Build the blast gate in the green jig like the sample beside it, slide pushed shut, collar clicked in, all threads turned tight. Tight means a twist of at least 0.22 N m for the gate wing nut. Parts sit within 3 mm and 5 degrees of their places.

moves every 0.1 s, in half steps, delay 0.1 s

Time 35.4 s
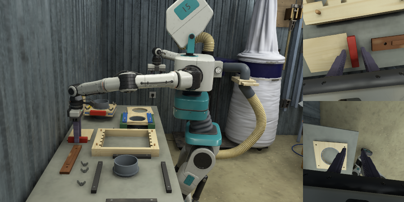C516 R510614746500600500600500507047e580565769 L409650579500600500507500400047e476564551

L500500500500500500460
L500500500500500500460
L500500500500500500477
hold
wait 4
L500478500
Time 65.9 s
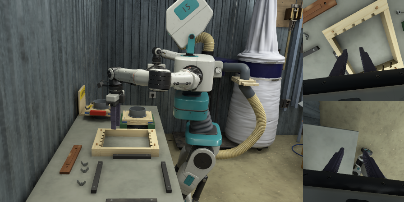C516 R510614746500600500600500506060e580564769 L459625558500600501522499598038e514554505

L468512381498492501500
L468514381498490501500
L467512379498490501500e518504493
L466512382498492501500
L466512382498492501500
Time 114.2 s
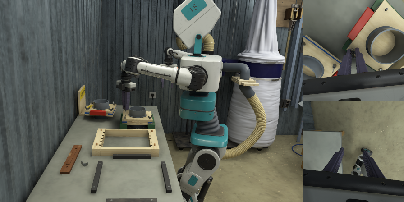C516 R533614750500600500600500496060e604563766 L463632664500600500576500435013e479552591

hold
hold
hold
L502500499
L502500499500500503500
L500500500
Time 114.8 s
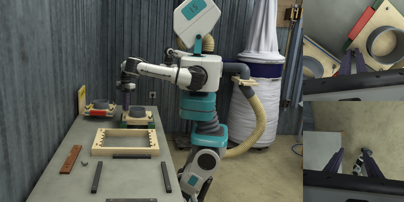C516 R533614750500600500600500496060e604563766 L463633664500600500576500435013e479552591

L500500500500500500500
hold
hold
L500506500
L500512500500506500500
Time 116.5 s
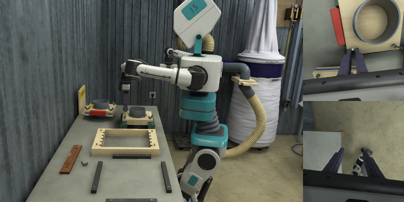C516 R533614750500600500600500496060e604563766 L463634663500600500508500400013e479555591

hold
L500500500
L497498500
L486494502
L472490507
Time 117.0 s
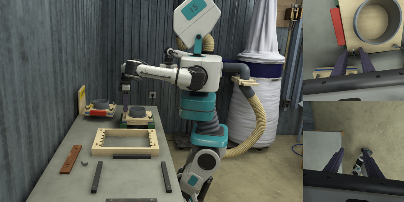C516 R533614750500600500600500496060e604563766 L463635664500600500508500400035e479555591

L469492519500494500500
L472498529500488500500
L490500537500484500500
L508498540501484502500
L533498533501486502500
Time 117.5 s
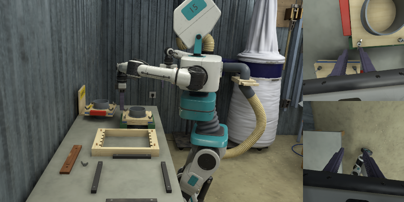C516 R533614750500600500600500496060e604563766 L456633669500600500516499401035e481556599

L549500519501486502500e501488502
L551500499502484499500e496482485
L537500479502484499500
L513500463502484499500
L492500457499484498500
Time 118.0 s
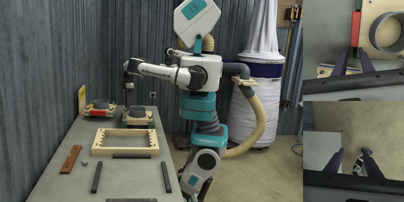C516 R533614750500600500600500496060e604563766 L466633672500600500529501404034e481553598

L468500459499484498500
L450500471500484500500
L443500488498484501500
L454500510499486498500
L474500532500486500500
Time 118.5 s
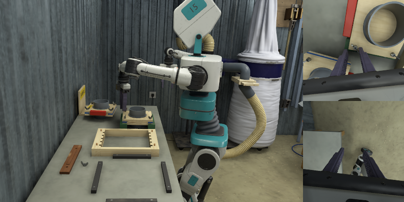C516 R533614750500600500600500496060e604563766 L457633664500600500545500410035e480554595

L493500542500484503500
L520500543501484502500
L541500536501486502500
L549500519503486500500
L545500494500484500500
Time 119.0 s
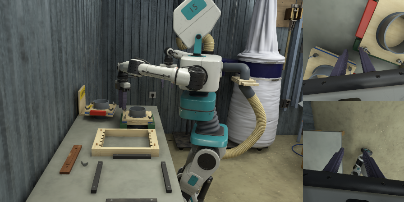C516 R533614750500600500600500496060e604563766 L458633672500600500556500417034e482555602

L525500471500484500500
L508500457502484499500
L483500452499484498500
L461500454499484498500
L450500471499486498500
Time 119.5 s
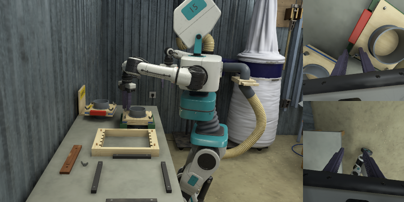C516 R533614750500600500600500496060e604563766 L462633665500600501568500427035e479553591

L451502494500486500500
L465500521498486501500
L481500537498484501500
L506500547501484502500
L526500546501484502500
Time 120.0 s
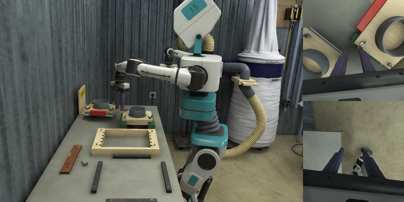C516 R533614750500600500600500496060e604563766 L453633667501600500578499438035e481555599

L540498532501486502500
L545500510500486500500
L534500482502484499500
L523500462502484499500
L502500449500484500500
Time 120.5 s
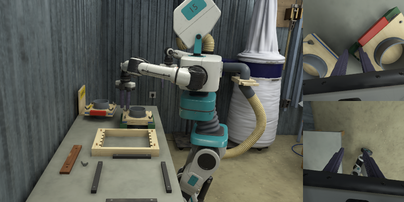C516 R533614750500600500600500496060e604563766 L462633669500600501586500449034e480553596

L478500446500484500500e488490455
L461500457499484498500e494494471
L455500480499486498500
L461500506500486500500
L469500528500484500500
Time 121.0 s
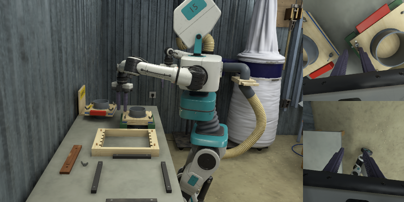C516 R533614750500600500600500496060e604563766 L456633660501600500592500461035e479552590

L488500544500484503500
L510500552500486503500
L529500544501486502500
L539500525502484499500
L539500496502484499500
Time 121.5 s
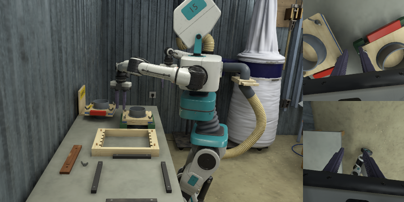C516 R533614750500600500600500496060e604563766 L455633670500600500597500475034e482554600

L535500473502484499500
L520500452500484500500
L498500442500486500500
L479500447499486498500
L465500467499484498500
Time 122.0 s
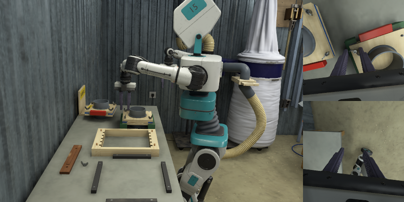C516 R533614750500600500600500496060e604563766 L461633660500600501600500490035e479550588

L460500492498484501500
L462500514498486501500
L472500539500486500500
L490500553500484500500
L511500551501484502500
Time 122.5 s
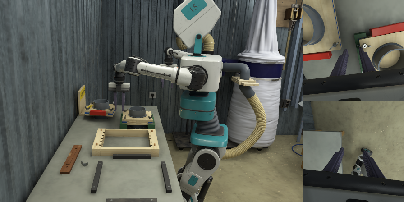C516 R533614750500600500600500496060e604563766 L453633661501600500600499503035e480552593

L530500535501484502500
L539500509501484502500
L542500485501486502500
L533500462500486500500e490478451
L519500448500486500500e491476445
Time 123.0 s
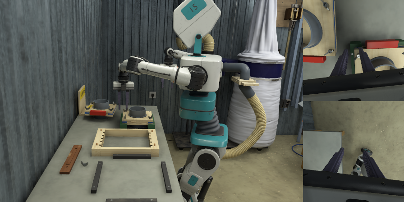C516 R533614750500600500600500496060e604563766 L460633667500600500598500518034e481551596

L502500449499490498500
L490500469
L498508507
L511516538
L513512534
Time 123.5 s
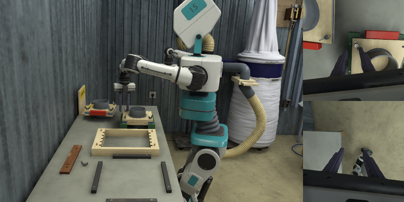C516 R533614750500600500600500496060e604563766 L461634659500600500597500525035e479549588

L503504513
hold
L500500500500500500465
hold
hold
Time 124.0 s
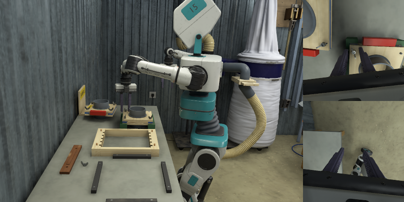C516 R533614750500600500600500496060e604563766 L463635663500600500597500525033e480550593

hold
hold
hold
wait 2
L500500500500536500500
L500500500500572500500
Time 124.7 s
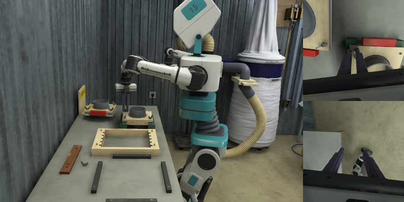C516 R533614750500600500600500496060e604563766 L463635664500600500599500515012e480550593

L499500498502584499500
L499500498502584499500
L499500498500584500500
L499500498498584501500
L499500498500584500500
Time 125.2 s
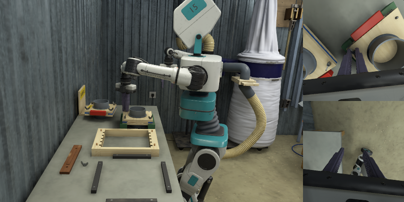C516 R533614750500600500600500496060e604563766 L463635663501600500584500446012e479553592

L499500498500584500500
L497500497501584502500
L497500497501584502500
L497500497500584500500e500500500
L497500497498580501500
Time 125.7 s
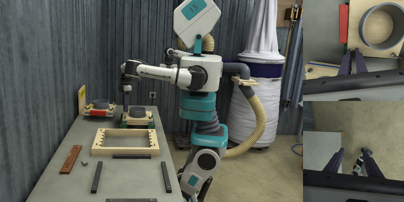C516 R533614750500600500600500496060e604563766 L463635663501600500522500402012e479555591

L497500497500552503500
hold
hold
hold
L497500500500504500526
hold
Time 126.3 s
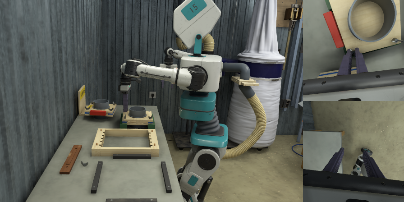C516 R533614750500600500600500496060e604564766 L463635663501600500493500400012e479555591

hold
L499500498501502502500
hold
hold
hold
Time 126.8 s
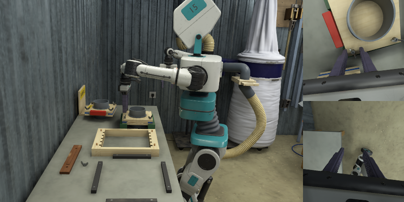C516 R533614750500600500600500496060e604564766 L463635663500600500491500400038e479555591

hold
L500478500
L500456494500498500500
L494446468500482500500
L487450435500462500500
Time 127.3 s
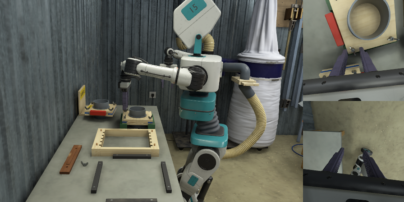C516 R533614750500600500600500496060e604564766 L463629662500600500493500400038e479553590

L479470406500444500500
L476496387499434498500
L476510381499430498500e505492397
L475510380499428498500e513490398
L474508381499428498500
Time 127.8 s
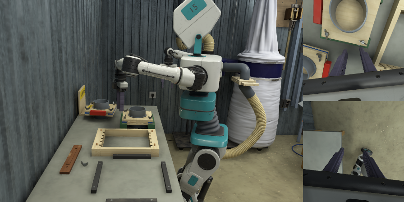C516 R533614750500600499600500496060e604563766 L456625631500600500555500416038e479547560

L475510380499428498500
L475510380498430501500
L476508381498430501500
L475508383499428498500
L474510381499428498500e542506428
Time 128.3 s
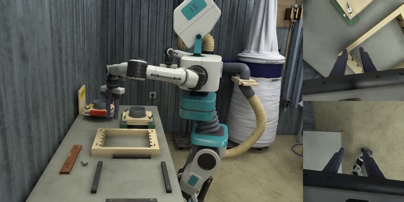C516 R533614750500600499600500496060e604563766 L449628598500600501595500469038e489549535

L475510380499430498500e544504434
L475508380500430500500
L474510381498430501500
L474510381497430500500
L475510380497430500500
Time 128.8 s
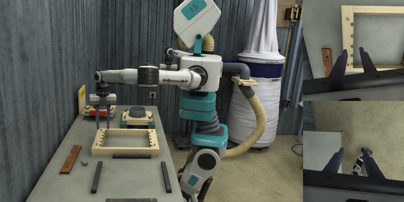C516 R533614750500600500600500496060e604563766 L442630565500600501593500536038e500552519

L475508380498430501500
L475508380500430500500
L474510381500428500500e518504485
L475512383497428500500
L474514388497434500500
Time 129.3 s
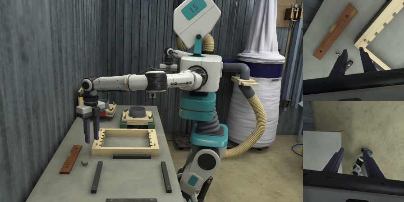C516 R533614750500600500600500496060e604563766 L436633536500600501555499583038e506554513

L482536413498450501500
L488556442498468501500
L493558472498484501500
L496548493
L498526501
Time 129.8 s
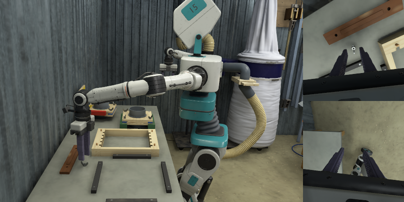C516 R533614750500600500600500496060e604564766 L432644518500600501524499597038e505558514

hold
hold
L500500500
L500502500
L501512502
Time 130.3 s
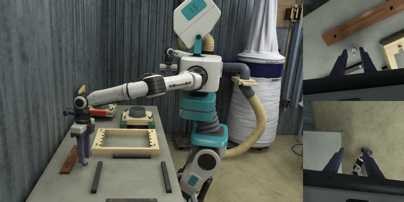C516 R533614750500600500600500496060e604564766 L432646519500600500524500597038e505559514

L501524502
L500528500
L500526500
L500514500
hold
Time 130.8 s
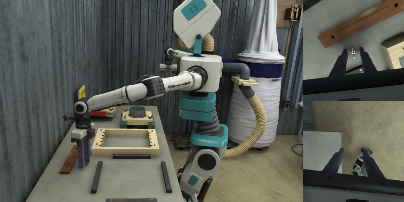C516 R533614750500600500600500496060e604564766 L432652519500600500524500597038e504561515

hold
L500500500500500500462
hold
hold
hold
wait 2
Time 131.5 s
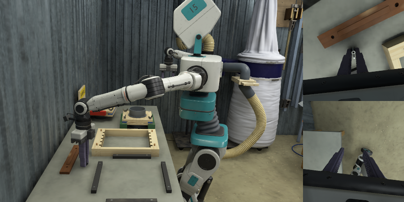C516 R533614750500600500600500496060e604564766 L432652519500600500524500597013e504561515

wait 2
L500478500
L500454503
L505426512500502500500
L513412525500506500500e521470485
L528426558499510498500e524472485
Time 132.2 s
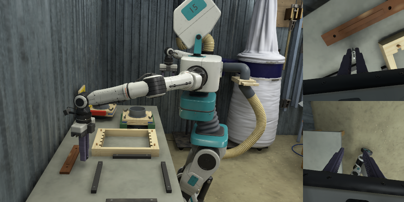C516 R533614750500600500600500496060e604564766 L433643520499600500525500597013e506559513

L542452587500516497500e518486487
L549472605500520497500e514492491
L551482608502522499500e509490495
L551486608502522499500
L551488611502520499500
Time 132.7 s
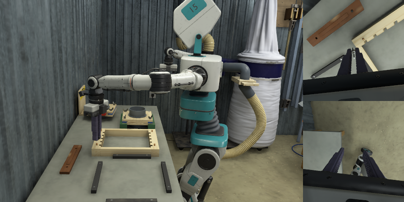C516 R533614750500600500600500496060e604563766 L443630542499600499539501592013e511554510

L551486611502520499500
L551486611502522499500
L551486611502522499500
L551486611502522499500e463474536
L551486608502520499500
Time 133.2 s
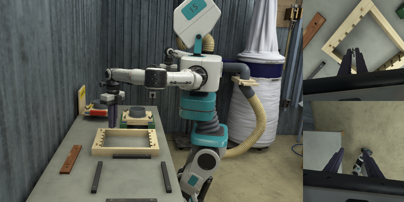C516 R533614750500600500600500496060e604563766 L459626575499600499559501581013e503549517

L551484608502520499500
L550484609502522499500
L549486608502522499500e452470574
L550486609502520499500
L550484609502520499500
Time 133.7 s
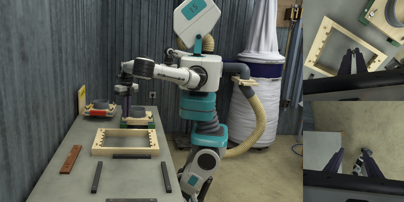C516 R533614750500600500600500496060e604563766 L471622602499600499572501569013e492543531

L551484608502522499500
L551486608502522499500
L549486608503520500500e477480603
L550484609503520500500e485480607
L549484608503522500500e492486609
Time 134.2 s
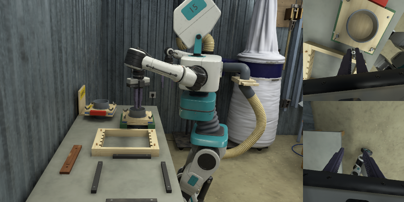C516 R533614750500600500600500496060e604563766 L485618632500600499584500553013e482537558

L550488607502522499500e500492612
L549496608502520499500
L546510602503518500500
L532548570501514502500
L517578536501508502500
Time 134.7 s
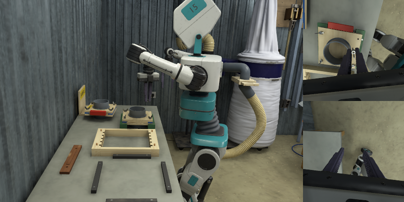C516 R533614750500600500600500496060e604563766 L498616661500600500593500536013e483536589

L503574513
L500552503
L500526500
hold
L499500498
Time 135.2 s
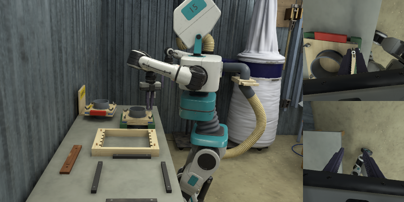C516 R533614750500600500600500496060e604563766 L501632666500600500594500533013e482544596

hold
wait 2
L500506500
L499510498499502498500
hold
L498502501
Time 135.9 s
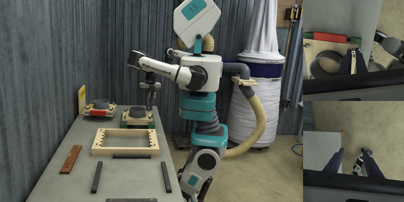C516 R533614750500600500600500496060e604563766 L501633666500600500595500532013e482545596

hold
L500500500
hold
L500506500
L500512500500506500500
L500510500500542500500
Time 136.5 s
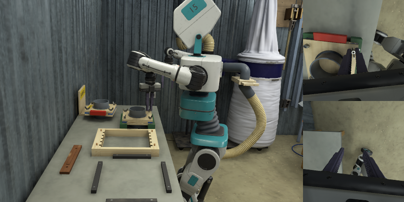C516 R533614750500600500600500496060e604563766 L500633666500600500595500532013e482545596

L500508500502582499500
L500508500500602500500
L500506500500598500500
L500506500500562500500
hold
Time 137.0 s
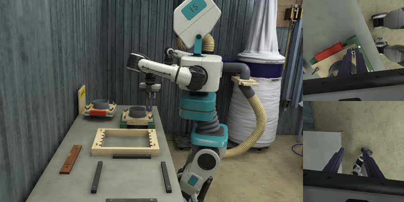C516 R533614750500600500600500496060e604563766 L501634666500600500594500465012e481548596

hold
L500506500500502500500
hold
hold
L500506500500500500522
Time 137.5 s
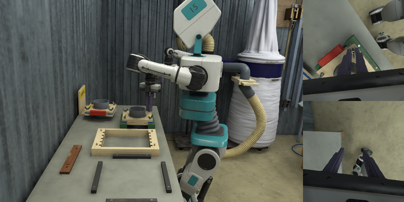C516 R533614750500600500600500496060e604563766 L501634666500600500590500456012e481549596

hold
hold
hold
L501500502
L511494509
